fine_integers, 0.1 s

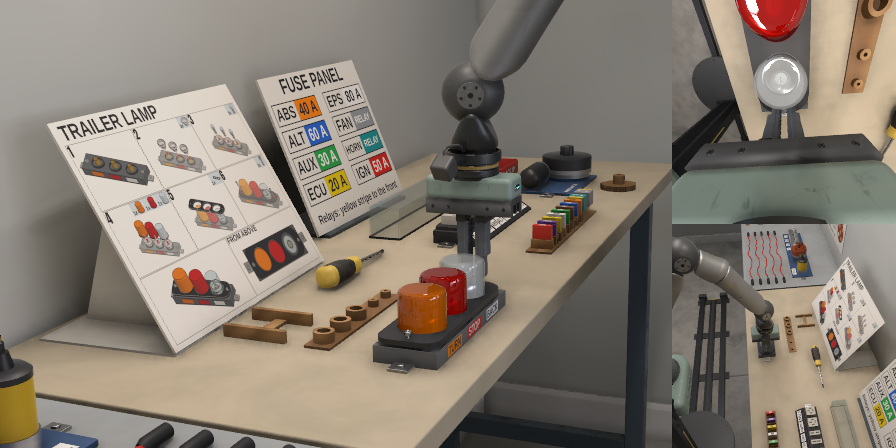R 141 -424 49, 0 0 -100, 1 -100 0, 8. Camera 1404 18 425, -87 -44 -23, -44 90 -4
14124,-42370,4938,-31398,-170,-16,804

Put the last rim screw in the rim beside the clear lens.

14125,-42370,4538,-31399,-158,-4,6
